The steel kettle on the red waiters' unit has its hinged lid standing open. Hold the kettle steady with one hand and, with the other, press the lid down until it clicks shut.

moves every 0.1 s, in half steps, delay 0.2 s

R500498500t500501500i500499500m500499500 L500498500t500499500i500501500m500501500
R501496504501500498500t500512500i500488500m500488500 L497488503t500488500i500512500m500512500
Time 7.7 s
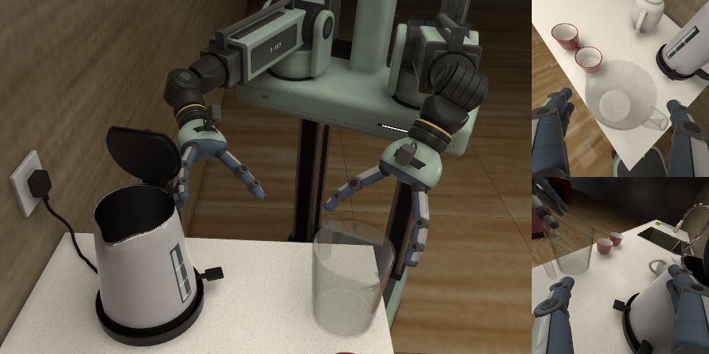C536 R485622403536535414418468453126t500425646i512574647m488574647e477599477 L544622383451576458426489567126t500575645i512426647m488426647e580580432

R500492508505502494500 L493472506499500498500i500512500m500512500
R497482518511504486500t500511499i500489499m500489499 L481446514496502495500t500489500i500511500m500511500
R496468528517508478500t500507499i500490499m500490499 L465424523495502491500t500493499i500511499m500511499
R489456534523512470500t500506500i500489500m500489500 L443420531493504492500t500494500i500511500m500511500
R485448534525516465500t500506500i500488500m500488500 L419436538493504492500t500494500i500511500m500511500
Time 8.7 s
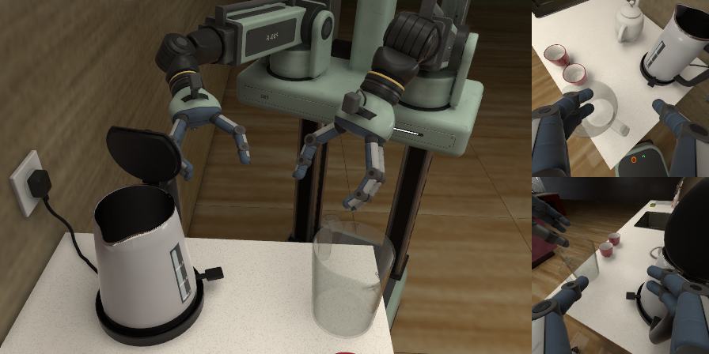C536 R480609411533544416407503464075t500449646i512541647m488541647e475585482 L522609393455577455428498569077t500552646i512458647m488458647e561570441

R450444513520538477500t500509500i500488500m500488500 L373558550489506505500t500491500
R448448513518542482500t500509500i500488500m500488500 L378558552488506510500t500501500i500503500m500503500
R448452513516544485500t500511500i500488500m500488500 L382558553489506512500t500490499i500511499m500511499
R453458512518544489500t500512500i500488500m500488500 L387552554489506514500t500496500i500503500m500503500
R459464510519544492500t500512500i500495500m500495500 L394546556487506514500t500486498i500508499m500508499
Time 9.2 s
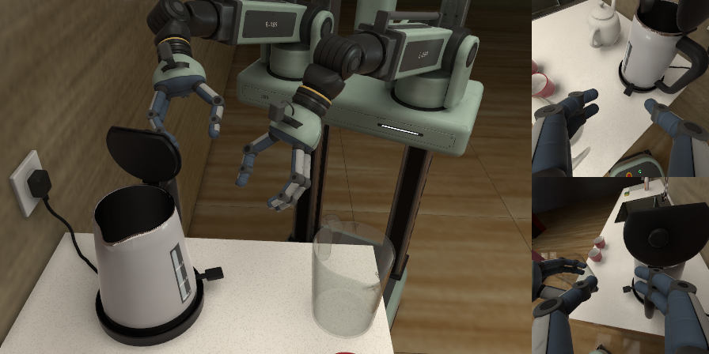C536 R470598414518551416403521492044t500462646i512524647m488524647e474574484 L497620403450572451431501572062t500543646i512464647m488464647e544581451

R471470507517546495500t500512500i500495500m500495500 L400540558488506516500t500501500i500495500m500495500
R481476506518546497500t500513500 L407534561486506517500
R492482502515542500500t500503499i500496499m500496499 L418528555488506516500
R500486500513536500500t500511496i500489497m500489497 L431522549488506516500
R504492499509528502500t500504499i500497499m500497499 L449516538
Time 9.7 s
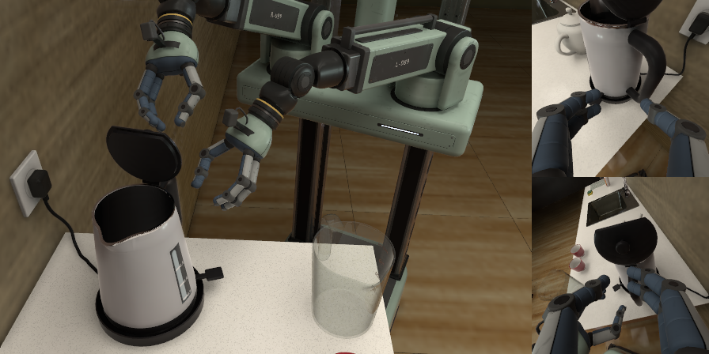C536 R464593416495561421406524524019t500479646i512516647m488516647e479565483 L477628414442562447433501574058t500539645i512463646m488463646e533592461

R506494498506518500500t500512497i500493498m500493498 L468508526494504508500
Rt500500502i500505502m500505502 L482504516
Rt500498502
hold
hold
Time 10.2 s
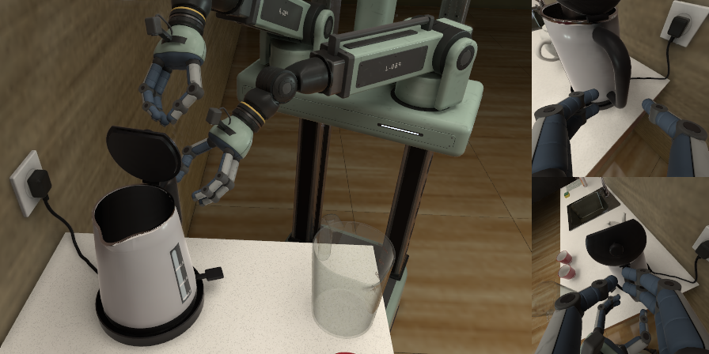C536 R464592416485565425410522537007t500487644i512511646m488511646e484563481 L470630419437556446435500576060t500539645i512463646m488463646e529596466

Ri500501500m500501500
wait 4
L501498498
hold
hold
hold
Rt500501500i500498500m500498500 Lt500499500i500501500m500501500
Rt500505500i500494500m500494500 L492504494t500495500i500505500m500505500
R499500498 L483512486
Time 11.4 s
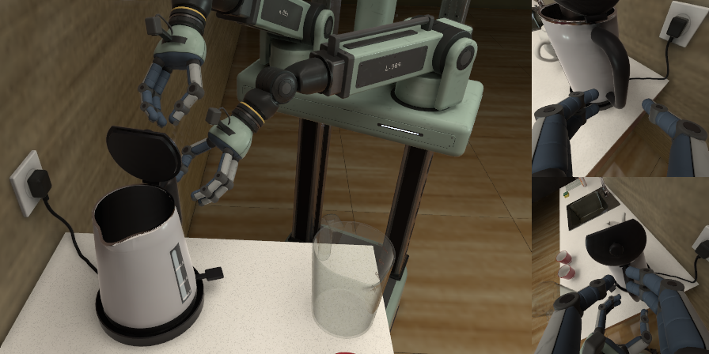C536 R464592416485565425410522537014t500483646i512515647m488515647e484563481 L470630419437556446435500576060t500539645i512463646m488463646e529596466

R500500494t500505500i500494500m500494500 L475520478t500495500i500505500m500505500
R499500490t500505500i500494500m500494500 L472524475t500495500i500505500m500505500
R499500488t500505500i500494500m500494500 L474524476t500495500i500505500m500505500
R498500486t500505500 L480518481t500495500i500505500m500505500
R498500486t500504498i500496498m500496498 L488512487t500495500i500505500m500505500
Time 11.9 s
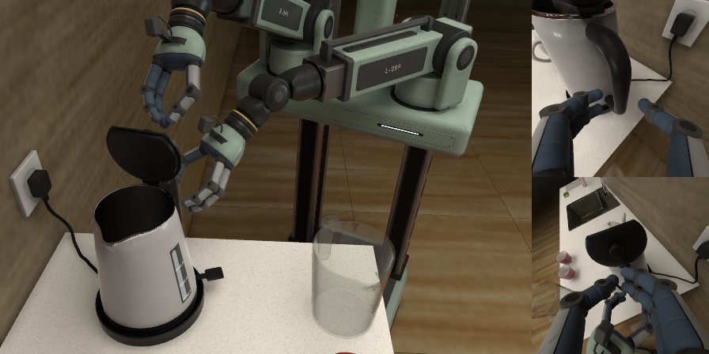C536 R464592415485565425410522537000t500490646i512508647m488508647e484563481 L466633416437556446435500576047t500533645i512469646m488469646e526598463

R498500486t500512494i500490495m500490495 Lt500495500i500504500m500504500
R499500488t500519489i500484492m500484492 Lt500495500i500504500m500504500
R499500488t500521488i500483491m500483491 Lt500495500i500504500m500504500
R499500490t500514493i500489495m500489495 L500498500t500495500i500504500m500504500
Rt500507497i500494498m500494498 Lt500495500i500504500m500504500
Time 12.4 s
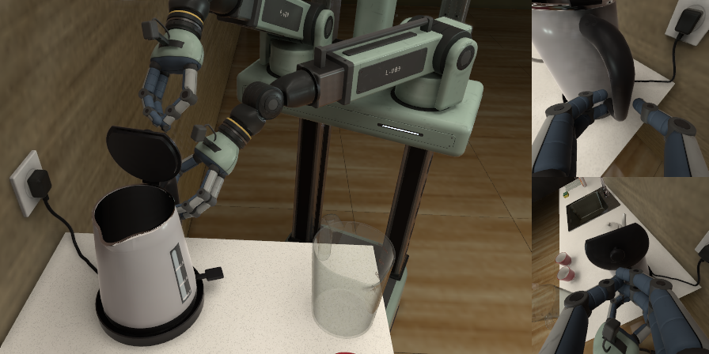C536 R463593412485565425410522537000t500497643i512501645m488501645e483563478 L464635414437556446435500576032t500525645i512476646m488476646e523600461

Rt500499500i500500501m500500501 Lt500495500i500504500m500504500
Rt500498500i500501500m500501500 Lt500495500i500504500m500504500
Ri500501500m500501500 Lt500500499i500504500m500504500
Lt500501500i500504500m500504500
Rt500501500 Li500504500m500504500
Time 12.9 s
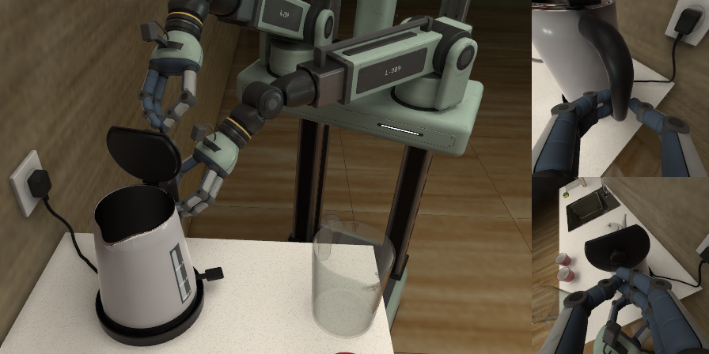C536 R463593411485565425410522537000t500494644i512503646m488503646e483563477 L464635414437556446435500576021t500519646i512481646m488481646e523600461

Ri500499500m500499500 Li500504500m500499500
Lt500495498i500503499m500503499
Lt500484494i500510496m500511496
Lt500475488i500517492m500518492
R501496498 Lt500474487i500519491m500520491
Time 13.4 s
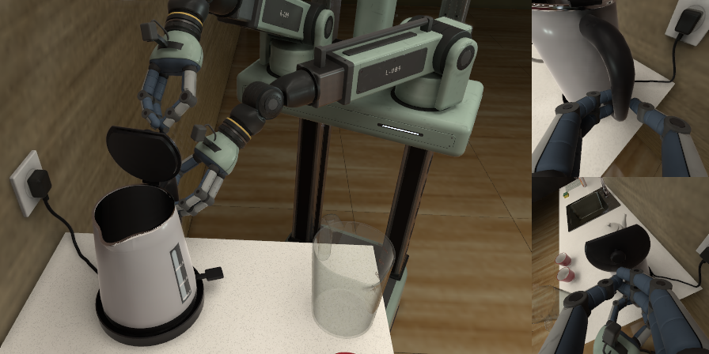C536 R463593411485565425410522537000t500495644i512503646m488503646e483563477 L464635414437556446435500576018t500519645i512484646m488484646e523600461

Li500520492m500520492
Rt500502499
R500498500
hold
Ri500499499m500499499
R498500494
R496502480
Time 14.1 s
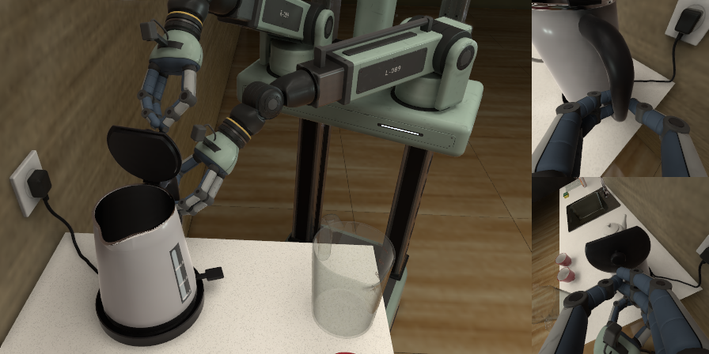C536 R463592411485565425410522537000t500495644i512503646m488503646e483563477 L464635414437556446435500576016t500518644i512485646m488485646e523600461

R491502463
R487496448t500502500
R483492434501500502500
R478492423501498502500
R475494416
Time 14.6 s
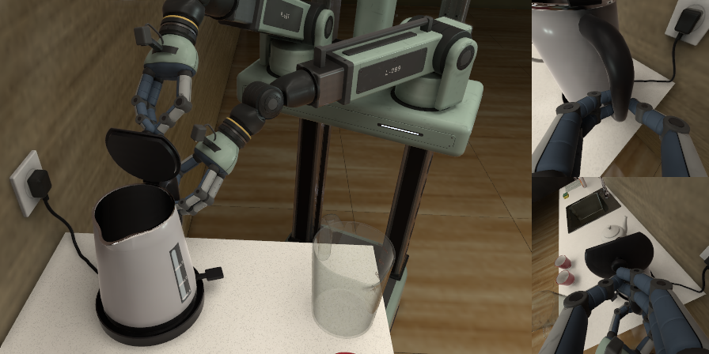C536 R461592404485565425410522537000t500495645i512503646m488503646e481562470 L464635414437556446435500576016t500518644i512485646m488485646e523600461

R474498412501496502500
R477508415
R479522423499496502500t500501500
R483530436
R487530450499498502500t500501499
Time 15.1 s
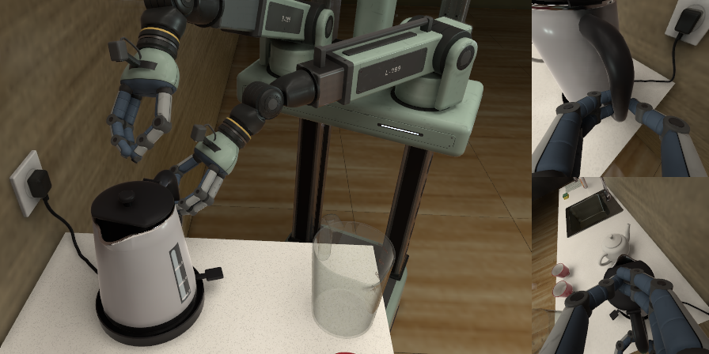C536 R456593387486565425409521535000t500495645i512503646m488503646e475561454 L464635414437556446435500576016t500518644i512485646m488485646e523600461

R492528465501498502500t500500499i500499500m500499500
R495522476
R498522486t500501500
R500520492i500498499m500498499
R500520494
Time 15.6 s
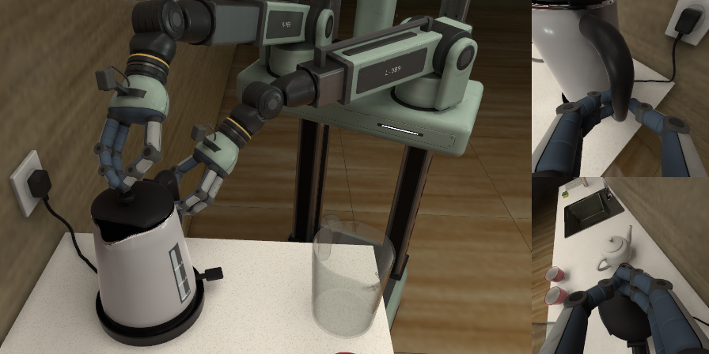C536 R454599380486565425408520534000t500495644i512503646m488503646e473566447 L464635414437556446435500576016t500518644i512485646m488485646e523600461

R500522494
R502522493t500502499
Rm500500501
R503518495t500501499m500501502
Rm500502502
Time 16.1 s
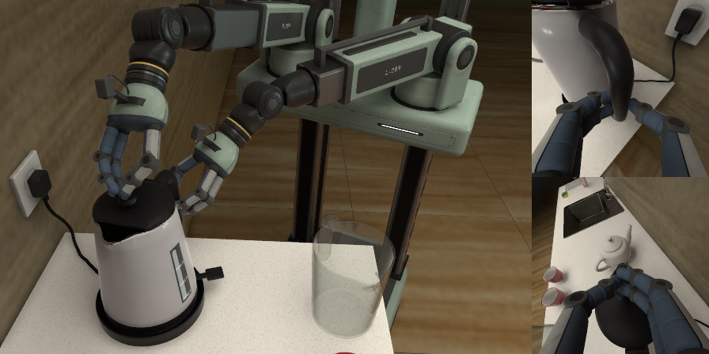C536 R454601379486564425408520534000t500494645i512503646m488500644e473568447 L464635414437556446435500576016t500518644i512485646m488485646e523600461

Rm500503502
hold
R500514494t500501499m500505503 Lt500481492i500515493m500515494
R501504496t500492501i500509502m500514505 Lt500493498i500505498m500505498
R501494498t500476502i500525503m500533506 Lt500501500i500499500m500499500
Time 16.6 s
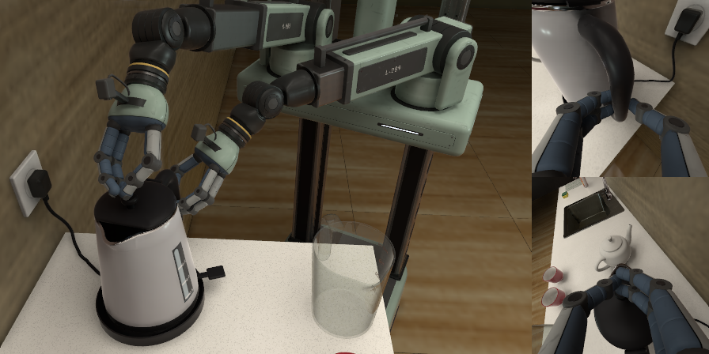C536 R454601379486564425408520534000t500493645i512502646m488499643e473568447 L464635414437556446435500576016t500518644i512485646m488485646e523600461

R502474501t500465501i500538501m500538505 L502496499t500503500i500497500m500497500
R500456508501500502500t500470500m500544503 L507492504t500504499i500495500m500495500
R501438518t500481498i500521498m500534499 L514482513t500517500i500480500m500481500
R505424530t500492499m500515499 L523472520t500526500i500474500m500475500
R508418541m500504499 L529460529501500498500t500520500i500479500m500479500
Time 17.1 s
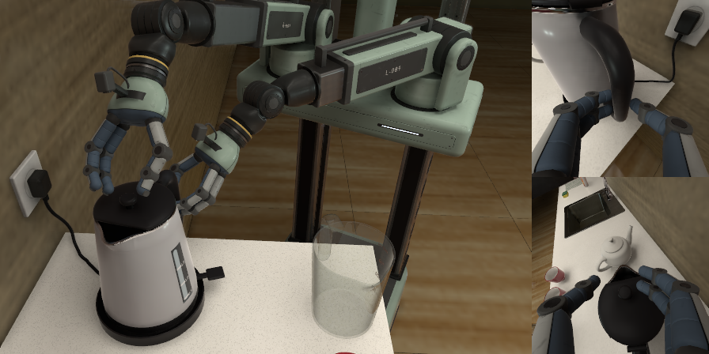C536 R454595380486565425408519534064t500458646i512539647m488541647e473563447 L465634415437556446435500576029t500525645i512478646m488478646e524599461

R510418547m500498500 L532450532503498495500t500510500i500488500m500488500
R511424551 L530442533505498494500
R510434549t500501500m500498500 L526438532506498492500
R510448543 L520444525506498492500
R508460533 L514454519
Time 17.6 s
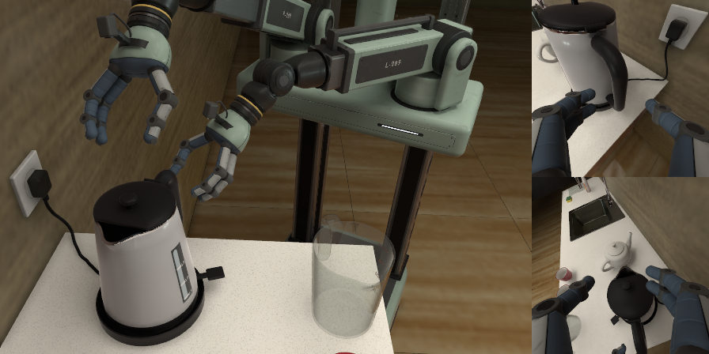C536 R456580389486564425408519534071t500455645i512543647m488544647e475551455 L470625421439559447434500576069t500544645i512457647m488458646e529591467

R504474522 L509470510503498495500
R501484512 L506482505
hold
hold
hold
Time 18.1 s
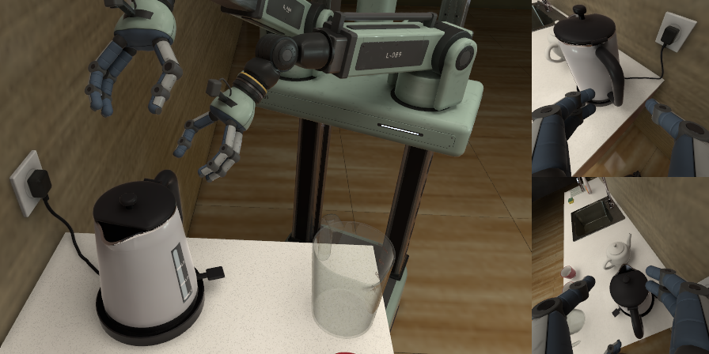C536 R457575394486564425408519534070t500456645i512543647m488544647e476547459 L472619423442562447434501575070t500544645i512457647m488458646e529584468

hold
hold
hold
hold
hold
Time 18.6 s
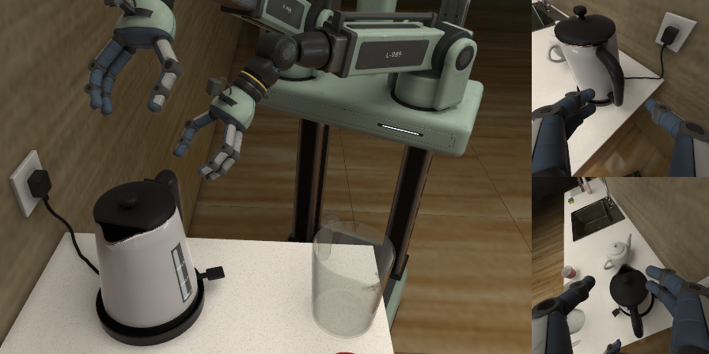C536 R457575394486564425408519534070t500456645i512543647m488544647e476546459 L472619423442562447434501575070t500544645i512457647m488458646e529584468

hold
hold
hold
hold
hold
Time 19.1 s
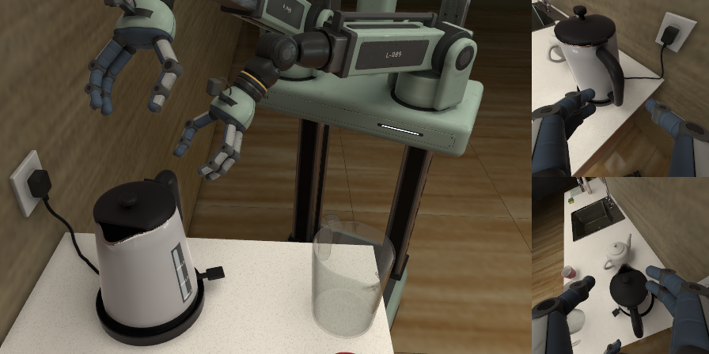C536 R457575394486564425408519534070t500456645i512543647m488544647e476547459 L472619423442562447434501575070t500544645i512457647m488458646e529584468

hold
hold
hold
hold
hold
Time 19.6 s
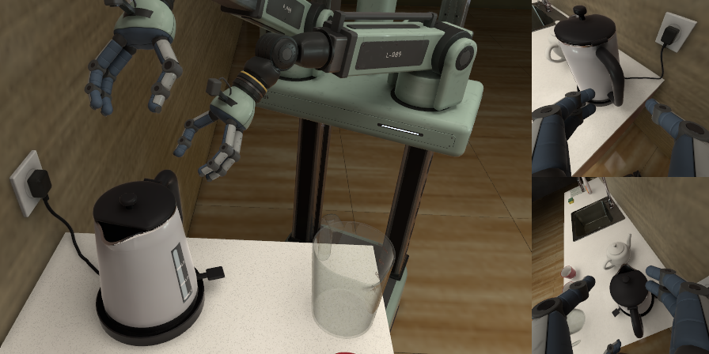C536 R457575394486564425408519534070t500456645i512543647m488544647e476547459 L472619423442562447434501575070t500544645i512457647m488458646e529584468

done
